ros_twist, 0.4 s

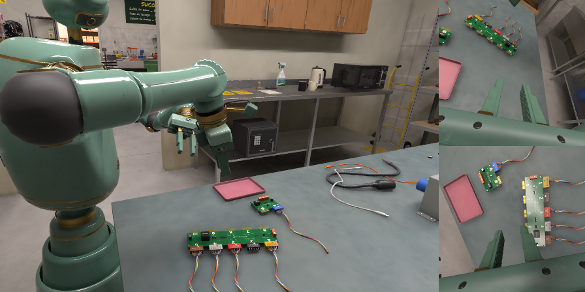R 415 -359 181, 26 11 -96, -3 -99 -13, 28. L 365 -144 146, -14 -82 -55, -95 -4 31, 30. Camera 227 -917 447, 28 90 -34, 96 -29 3

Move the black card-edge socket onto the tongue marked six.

right_twist: {linear: {x: -0.077, y: -0.063, z: -0.222}, angular: {x: -0.17, y: 0.48, z: -0.20}}
right_gripper: {position: 0.028}
left_twist: {linear: {x: -0.081, y: -0.115, z: -0.064}, angular: {x: 0.26, y: -0.50, z: -0.19}}
left_gripper: {position: 0.030}
